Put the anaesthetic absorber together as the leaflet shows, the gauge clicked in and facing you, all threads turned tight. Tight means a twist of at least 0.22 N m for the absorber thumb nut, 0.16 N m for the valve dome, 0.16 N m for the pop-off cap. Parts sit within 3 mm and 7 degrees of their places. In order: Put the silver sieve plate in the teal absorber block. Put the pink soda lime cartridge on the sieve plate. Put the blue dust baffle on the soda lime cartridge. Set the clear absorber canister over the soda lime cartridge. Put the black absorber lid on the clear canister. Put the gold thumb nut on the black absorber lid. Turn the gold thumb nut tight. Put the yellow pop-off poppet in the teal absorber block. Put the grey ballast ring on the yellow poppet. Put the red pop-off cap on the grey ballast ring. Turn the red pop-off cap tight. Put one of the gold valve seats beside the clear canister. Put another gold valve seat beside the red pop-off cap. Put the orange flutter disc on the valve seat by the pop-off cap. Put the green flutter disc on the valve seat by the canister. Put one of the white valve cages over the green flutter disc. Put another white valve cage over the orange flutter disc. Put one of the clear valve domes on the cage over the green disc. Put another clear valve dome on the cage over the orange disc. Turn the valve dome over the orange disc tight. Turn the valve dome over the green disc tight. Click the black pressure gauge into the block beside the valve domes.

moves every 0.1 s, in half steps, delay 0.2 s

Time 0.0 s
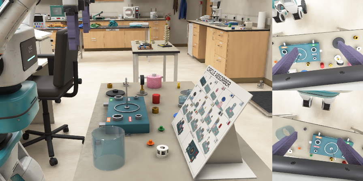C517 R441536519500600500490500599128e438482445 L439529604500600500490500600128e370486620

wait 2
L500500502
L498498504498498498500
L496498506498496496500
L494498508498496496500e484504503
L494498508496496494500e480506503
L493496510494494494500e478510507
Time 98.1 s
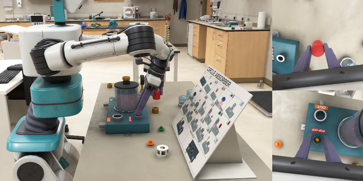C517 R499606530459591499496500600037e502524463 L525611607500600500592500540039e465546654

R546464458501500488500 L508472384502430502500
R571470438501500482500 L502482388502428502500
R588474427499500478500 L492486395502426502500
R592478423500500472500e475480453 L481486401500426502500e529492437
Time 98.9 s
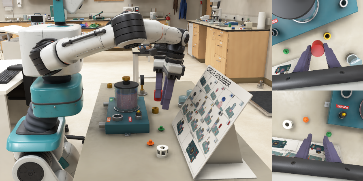C517 R528592506486599500497500600037e494515447 L523599561495600501511500599039e485540625

R561494447499500486500 L427486404498436502500
R538504468 L427490410498448504500
R519510485500500496500 L442498429498462504500
R506506496 L464506456498476502500
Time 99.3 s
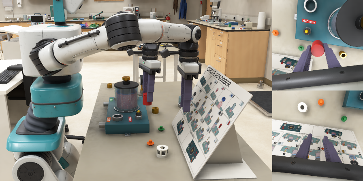C517 R543590493499600500497500600037e491515441 L508596539495600498462500592039e488539613

L481508477500488500500
L493506490500494500500
hold
L500500500
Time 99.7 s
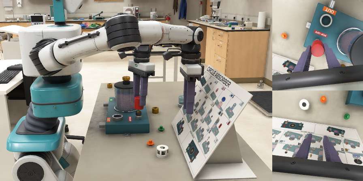C517 R545591492500600500497500600037e491516440 L501597530494600497448500585039e489540605

hold
hold
L500522502
L500542502
L500536500
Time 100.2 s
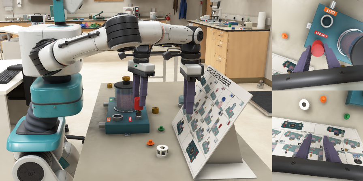C517 R545591492500600500497500600037e491516440 L501598530494600496447500585039e489540605

L500518500
L498508498
hold
L498502498
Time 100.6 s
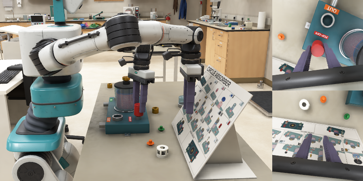C517 R545591492500600500497500600037e491516440 L501605530494600496447500585039e489544606

L498506500
L498512500502500494500e500496500
L500516500507500488500e500492494
L500510500e500496494
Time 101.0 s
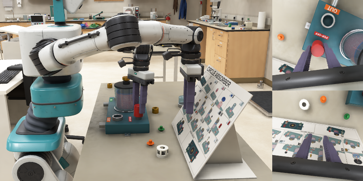C517 R545591492500600500497500600037e491516440 L501606530495600497447500585039e489545605

Le500500500
L500500500500500500500
hold
L500500500500508500500
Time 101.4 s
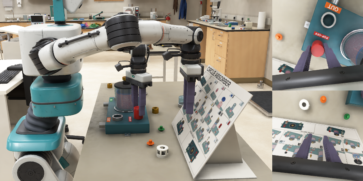C517 R545591492500600500497500600037e491516440 L501608530500600500447500585039e489544604

L500500500500550500500
L500500500500594500500
L500500500500612500500
L500500500500616500500e500494502
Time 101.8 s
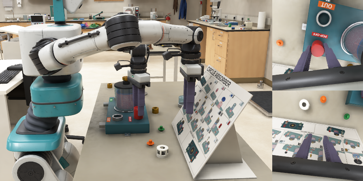C517 R545591492500600500497500600037e491516440 L501608530500600500471500596039e489544604

L500500500500616500500
L500500500500616500500
L500500500500616500500
L500500500500616500500e500494502
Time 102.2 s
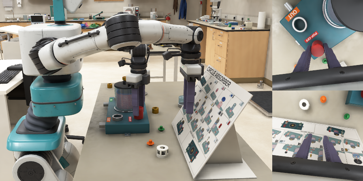C517 R545591492500600500497500600037e491516440 L501608530500600500556500583039e489543604

L500500500500618500500
L500500500500618500500
L500500500498616500500
L500500500500616500500e500496504
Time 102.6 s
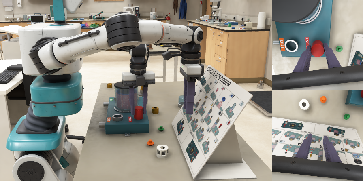C517 R545591492500600500497500600037e491515440 L500608530500600500600500509039e489542604

L500500500500616500500
L500500500500616500500
L500500500500618500500e500496504
L500502500500618500500
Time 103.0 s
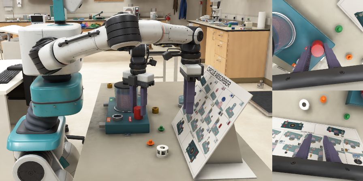C517 R545591492500600500497500600037e491516440 L500608530500600500570500428039e489542604

L500502500500616500500
L500502500500616502500
L500502500500618500500e500496502
L500502500500618500500
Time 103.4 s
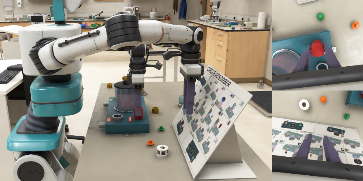C517 R545591492500600500497500600037e491516440 L500608530500600500487500401039e489542604

L500502500500616500500
L500502500500610500512
L500502500500570500500
L500500500500520500500
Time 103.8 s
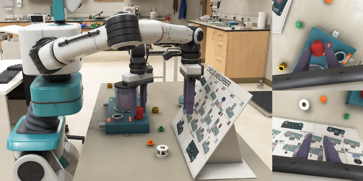C517 R545591492500600500497500600037e491515440 L500608530500600500415500447039e489541604

L500500500500458500500e502494498
Re500502502 L500500500500408500500
L500498500500390502500
L500498500500386500500
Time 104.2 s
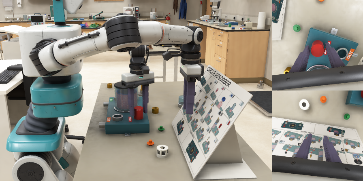C517 R545592492500600500497500600037e491516440 L500608530500600500417500444051e489541604

L500502500500384500500
L500500498500386500500
L500500500500386500500
L500500500500386500500
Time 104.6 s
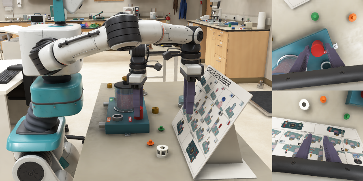C517 R545591492500600500497500600037e491516440 L500608530500600500490500401051e489541604

L500500500500384500500e500500502
L500500500500384500500
L500498500500386500500
L500498500500386500500e500498500
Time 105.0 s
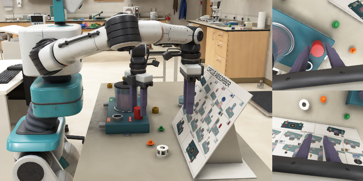C517 R545591492500600500497500600037e491516440 L500608530500600500570500429051e489542604

L500500500502386500500
L500502500500386502500
L500502500500384500500e500502500
L502500502500384500500
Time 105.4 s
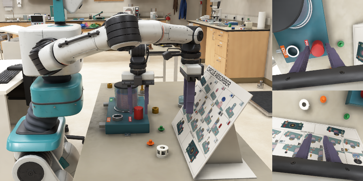C517 R545591492500600500497500600037e491516440 L500608530500600500600500508051e489542604

L500498500500386500500
L500500500500386500500e500500500
L500500500500386500500
L500500500500386500500
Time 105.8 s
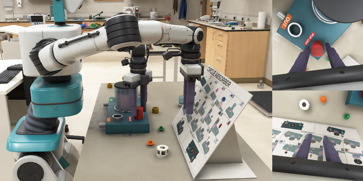C517 R545591492500600500497500600037e491516440 L501608530500600500557500582051e489543604

L500500500500384500500
L500500500500384500500e500500498
L500500500500386500500
L500500500500386500500
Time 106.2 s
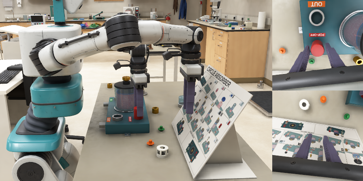C517 R545591492500600500497500600037e491516440 L501608530500600500473500596051e489544604

L498500500498386500500
L498500498498392500481e500502502
L500500500500426500500
L502500500500466500500
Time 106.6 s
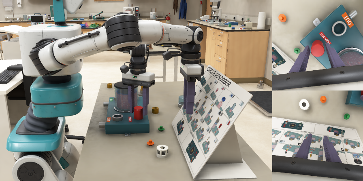C517 R545591492500600500497500600037e491516440 L500608530500600500409500542051e489545604

L500500500500488500500
hold
L500500500500500500492
hold
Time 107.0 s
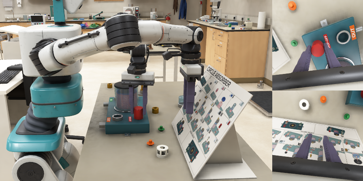C517 R545591492500600500497500600037e491516440 L500608530500600500401500517039e489544604

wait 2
L500500500500550500500
L500500500500600500500
L500500500500614500500e500494502
L500500500500614500500
L500500500500616500500
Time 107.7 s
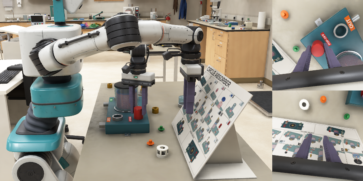C517 R545591492500600500497500600037e491516440 L500608530500600500414500552039e489544604

L500500500500616500500
L500500500500616500500e500494502
L500500500500616500500
L500500500500616500500
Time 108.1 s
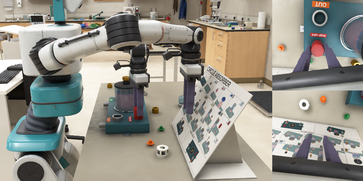C517 R545591492500600500497500600037e491516440 L500608530500600500485500599039e489544604

L500500500500616500500
L500500500500616500500e500494500
L500500500500616500500
L500500500500616500500
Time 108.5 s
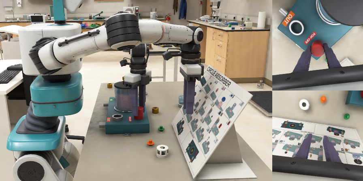C517 R545591492500600500497500600037e491515440 L500608530500600500568500574039e489543604

L500500500500616500500
L500500500500616500500
L500500500500616500500e502492500
L500500500500616500500
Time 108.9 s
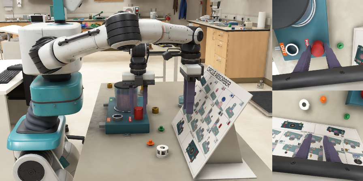C517 R545591492500600500497500600037e491515440 L500608530500600500600500494039e489542604

L500500500500616500500
L500500500500616500500
L500500500500616500500e500494498
L500500500500616500500
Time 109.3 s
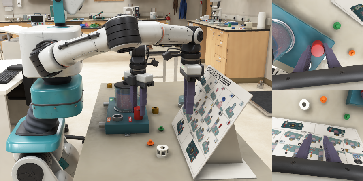C517 R545591492500600500497500600037e490517440 L500608530500600500558500419039e489542604

L500500500500616500500
L500500500500616500500
L500500500500616500500e500496502
L500500500500616500500
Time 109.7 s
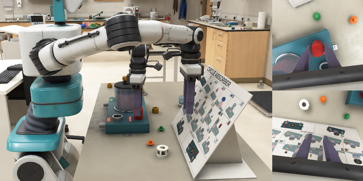C517 R545591492500600500497500600037e491516440 L500608530500600500474500403039e489541604

L500500500500608500512
L500500500500568500500
L500500500500520500500
L500500500500458500500
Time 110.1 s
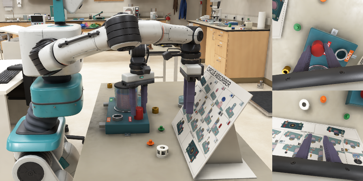C517 R545591492500600500497500600037e491516440 L500608530500600500410500457039e489541604

L500500500500408500500e500498502
L500500500500388500500
L500500500500386500500
L500500500500386500500e500498502
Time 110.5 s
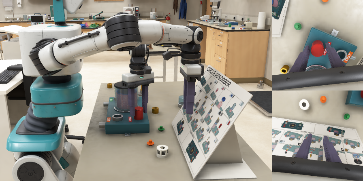C517 R545591492500600500497500600037e491516440 L500608530500600500423500437051e489541604

L500500500500384500500
L500500500500384500500
L500500500500386500500
L500500500500386500500e500496502
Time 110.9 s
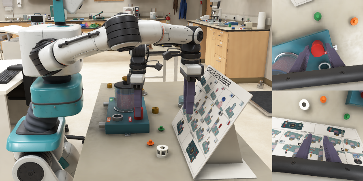C517 R545591492500600500497500600037e491516440 L500608530500600500500500400051e489541604

L500500500500384500500
L500500500500384500500
L500500500500386500500
L500500500500386500500e500500500
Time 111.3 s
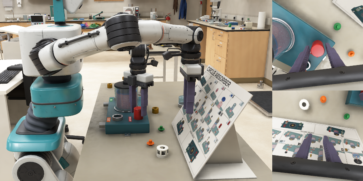C517 R545591492500600500497500600037e491516440 L500608530500600500577500436051e489541604

L500500500500386502500
L500500500500384502500
L500500500502384500500
L500500500502386500500e500498498
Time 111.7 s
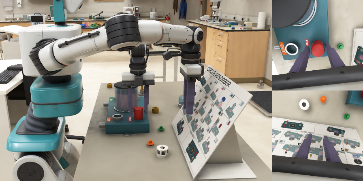C517 R545591492500600500497500600037e491516440 L500608530500600500598500518051e489542604

L500500500500386500500
L500500500500384500500
L500502500500384500500
L500502500500386500500e500500502
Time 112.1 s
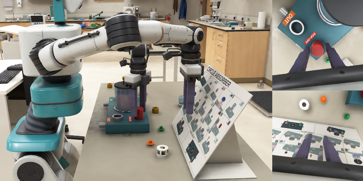C517 R545591492500600500497500600037e491516440 L500608530500600500548500588051e489543604

L500500500500386500500
L500498500500386500500
L500500500500386500500
L500500500500384500500e500500500
